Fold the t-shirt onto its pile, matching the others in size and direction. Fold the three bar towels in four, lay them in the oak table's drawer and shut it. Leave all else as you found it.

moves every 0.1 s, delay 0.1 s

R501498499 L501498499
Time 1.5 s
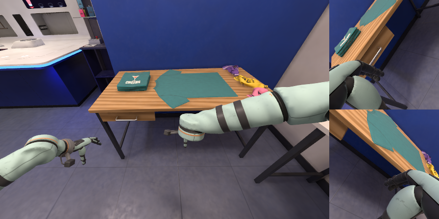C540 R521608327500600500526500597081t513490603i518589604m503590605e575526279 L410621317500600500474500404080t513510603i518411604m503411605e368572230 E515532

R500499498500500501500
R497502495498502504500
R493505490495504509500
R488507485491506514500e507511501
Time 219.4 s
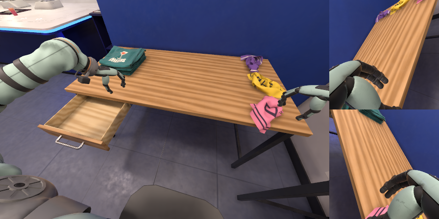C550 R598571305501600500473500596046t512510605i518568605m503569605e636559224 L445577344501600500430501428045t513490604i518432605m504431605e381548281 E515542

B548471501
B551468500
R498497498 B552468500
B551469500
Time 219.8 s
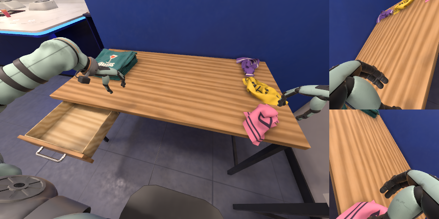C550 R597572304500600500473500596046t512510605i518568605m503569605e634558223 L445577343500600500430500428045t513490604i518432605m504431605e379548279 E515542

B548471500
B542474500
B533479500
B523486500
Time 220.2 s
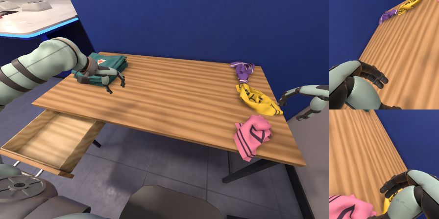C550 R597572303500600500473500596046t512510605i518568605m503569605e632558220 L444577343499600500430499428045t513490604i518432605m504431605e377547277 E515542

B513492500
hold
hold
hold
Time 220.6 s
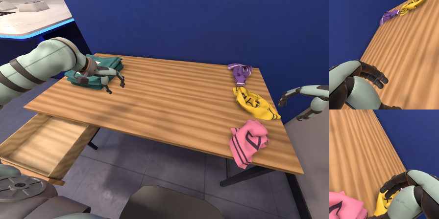C550 R597572303500600500473500596046t512510605i518568605m503569605e631558220 L444577343500600500430500428045t513490604i518432605m504431605e376547276 E515542

hold
hold
hold
hold
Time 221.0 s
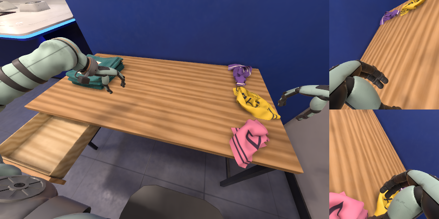C550 R597572304500600500473500596046t512510605i518568605m503569605e632558221 L445577343500600500430500428045t513490604i518432605m504431605e376548277 E515542

hold
E498500
E481502
E452504
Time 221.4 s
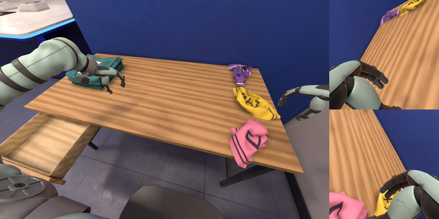C550 R597572305500600500472500596046t512510605i518568605m503569605e632558222 L444577343500600500431500428045t513490604i518432605m504431605e376548276 E515542

E422508
E404509
E407509
E430507
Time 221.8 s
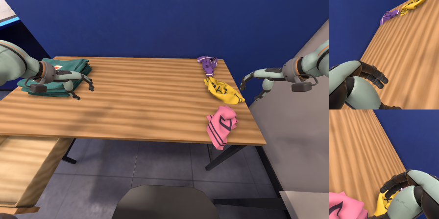C552 R566571332500600500443500582046t512510605i518568605m503569605e626557264 L409576319500600500457500410045t513490604i518432605m504431605e366547235 E496544

hold
hold
hold
hold
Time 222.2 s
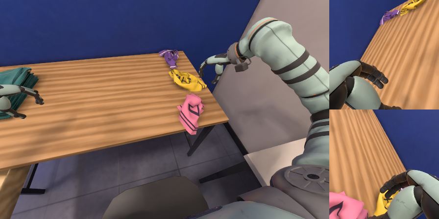C553 R545571342500600500429500571046t512510605i518568605m503569605e616557287 L393576302500600500474500403045t513490604i518432605m504431605e366546210 E485545

hold
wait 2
B504500500
B516499500
B530498501
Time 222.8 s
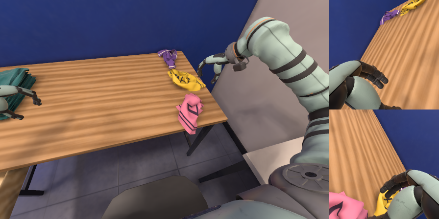C553 R545571343500600500429500570046t512510605i518568605m503569605e616557290 L393576302500600500475500403045t513490604i518432605m504431605e366547213 E485545

B541498501
B547498501
B546498501
B537498501
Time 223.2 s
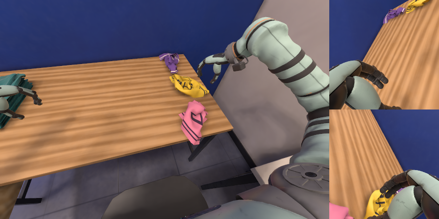C553 R545571343500600500429500570046t512510605i518568605m503569605e616557289 L393576301500600499475499403045t513490604i518432605m504431605e366547212 E485545

B522499500
hold
hold
hold
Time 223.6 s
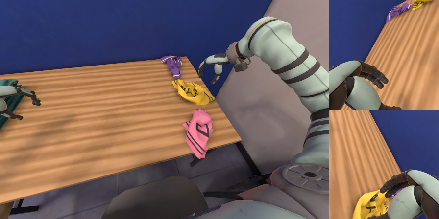C553 R545571341500600500429500570046t512510605i518568605m503569605e617556285 L393576300500600500475500403045t513490604i518432605m504431605e367545207 E485545

hold
hold
hold
hold
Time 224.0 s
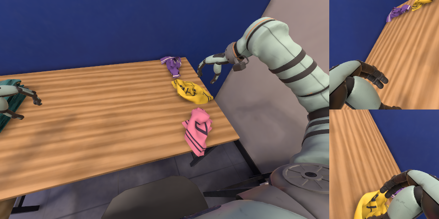C553 R545571343500600500429500570046t512510605i518568605m503569605e616557287 L393576301500600499475500403045t513490604i518432605m504431605e367547210 E485545

hold
hold
hold
R502499500 L512499502500503500500
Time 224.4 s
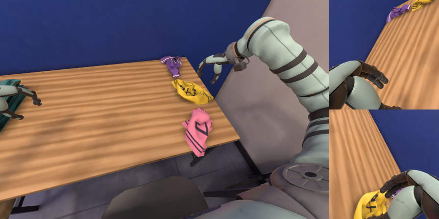C553 R545571342500600500429500570046t512510605i518568605m503569605e616557288 L393576301500600500475500403045t513490604i518432605m504431605e366546210 E485545

R503499500 L525499503500506500500
R504498500501500501500 L532499503500507500500
R505498499 L535499503501508499500
R506498498 L539499504501509499500
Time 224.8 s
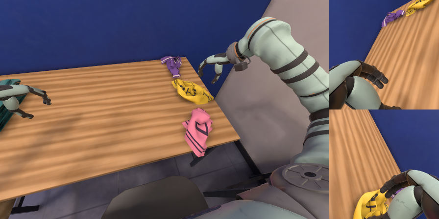C553 R546571343499600501429499570046t512510605i518568605m503569605e617557286 L404576303500600500466500406045t513490604i518432605m504431605e367549217 E485545

R506498499501500501500 L541500504501509499500
R506498500 L542501505500510499500
R506498499 L544501505500511499500t500498500i500502500m500502500
R506498499501500501500 L546502505501511499500t500494500i500504500e512517536
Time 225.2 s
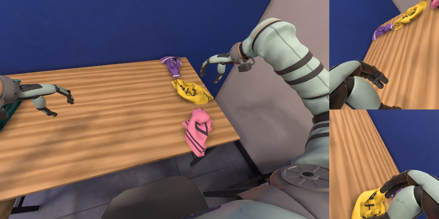C553 R549570343498600502429498570046t512510605i518568605m503569605e619557284 L422577305501600500453500412045t513490604i518432605m504431605e369554230 E485545

R506497499 L547503505501512499500t500498500i500502500
R507497499501500501500 L548504505501512499500t500493500i500504500m500502500
R507497499501501501500 L549504505501512499500t500502500i500499500m500501500
R507497498 L549505505501513499500i500499500
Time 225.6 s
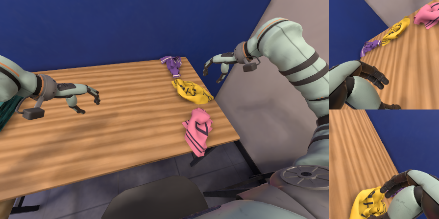C553 R551570343497600503429495570046t512510605i518568605m503569605e620558281 L443579308501600501438501422038t513485604i518435605m504434605e377560246 E485545

R506497498501500501500 L549506506501513499500t500501500i500500501e528516536
R506497499 L548507506501513499500i500501500m500501500e530517534
R506497499501500501500 L548508505501514498500e532515531
R506497499 L547509505501513498500e533514528
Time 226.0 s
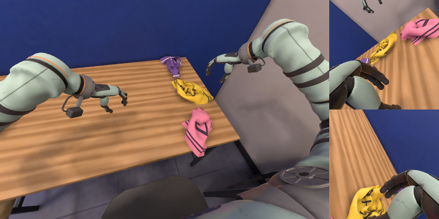C553 R554569343495600504429494571046t512510605i518568605m503569605e621558279 L465582311502600501423502436039t513486604i518435606m504434605e389566262 E485545

R505497499501500501500 L546508505501513499500m500501500e535513525
R505497498502500501500 L544509505501513499500
R505496498 L543510505501513499500t500498500i500502500m500502500
R505497498501500501500 L542511505501513498500t500494499i500504499m500502499
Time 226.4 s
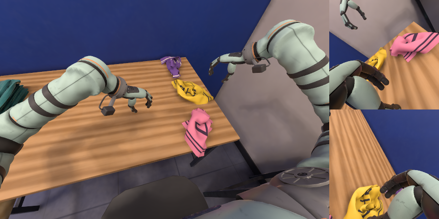C553 R557569343494600506430491570046t512510605i518568605m503569605e622559277 L486587314503600501412503453038t513486604i518435605m504435605e405570273 E485545

R505497499502500502500 L540511505501513498500t500499500i500502500m500502500
R504496499 L537513505501512499500t500493499i500504499m500503499
R504496498501500501500 L536517505501512499500t499502500i500499500m500500501
R504496498502500501500 L533521504501512498500
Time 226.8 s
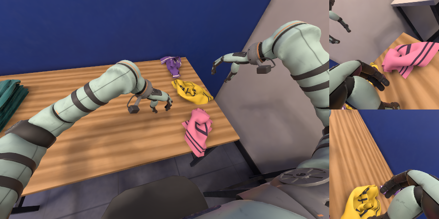C553 R559568343492599508430488570046t512510605i518568605m503569605e623561275 L504593316504600501404504472030t513481604i518439605m504438605e421574278 E485545

R503496498502500501500 L531524504501512498500i500498501e534517501
R503496498501500501500 L528526504501511499500e534516499
R503497499501500502500 L525527503501510499500e531513499
R502497499 L523527503501510499500m500500499
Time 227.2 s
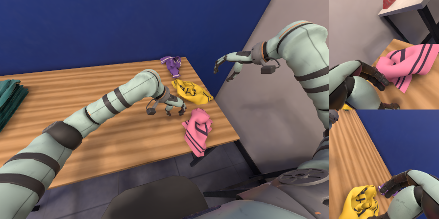C553 R561567343490599510430485570046t512510605i518568605m503569605e623563274 L518605318505600500401505490034t512484604i518437605m504437606e435580279 E485545

R502497498501500501500 L521525503500509499500
R502496498502500501500 L517522503500508499500
R501497498 L514519502501506499500
L508510500501503499500
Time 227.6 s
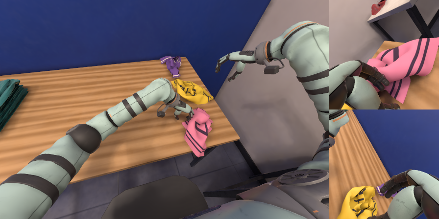C553 R562566343488598512430483570046t512510605i518568605m503569605e623564273 L527615320506600499400506504034t512484604i518437605m504437605e446582278 E485545

L502502499
hold
L498499499
hold
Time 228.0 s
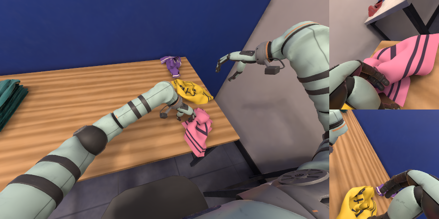C553 R562566343488598512430483570046t512510605i518568605m503569605e623564273 L529617320507600499400507505034t512484604i518437605m504437605e447582277 E485545

hold
hold
R498498499 L498498499
hold
hold
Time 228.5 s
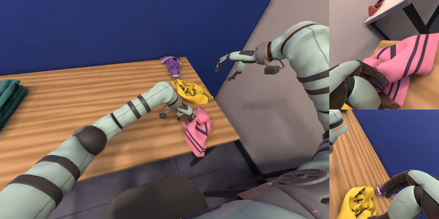C553 R561566343488599512430483570046t512510605i518568605m503569605e623563273 L528617320507600499400507505034t512484604i518437605m504437605e447582277 E485545

hold
L500501499
L500504499e501498501
R499498498 L500506498e500497502
L500507498e501498501
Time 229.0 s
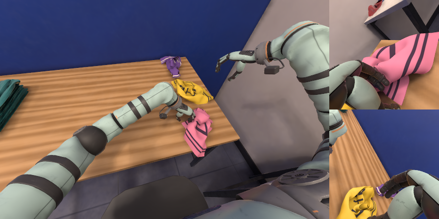C553 R561566343488598512430483570046t512510605i518568605m503569605e623563273 L529619320507600500400507505034t512484604i518437605m504437605e446582278 E485545

L499507499
L499507499
L500506498
L500504498
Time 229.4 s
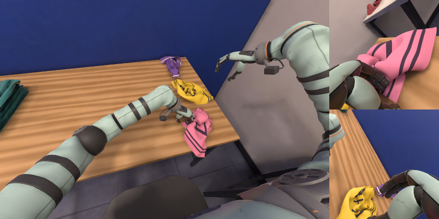C553 R561566343488598512430483570046t512510605i518568605m503569605e623564273 L529623320507600499400507505034t512484604i518437605m504437605e447583277 E485545

L500502499
hold
hold
Lt500500501
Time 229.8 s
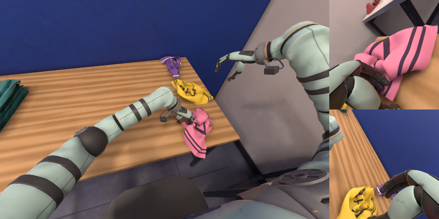C553 R561566343488598512430483570046t512510605i518568605m503569605e623564274 L529624320507600500400507505034t513484604i518437605m504437605e447583277 E485545

hold
Lt500499501
Lt500498500i500503500m500502500e500498502
L500502498t500495499i500504499m500501500
L501502498t501486497i500509498m500504499
R500498499 L502502499t503473492i499516495m500508498
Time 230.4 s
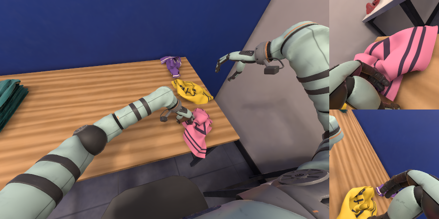C553 R561566343488598512430483570046t512510605i518568605m503569605e623564274 L529624320506600500400506505032t512484604i518440605m504438605e447582278 E485545

L503501499t503469490i499517495m500509498e503496502
L503500498t504470486i499519493m500512497
L501498498t503478488i500516493m500511497
L501498498t503480489i500519492m500510497
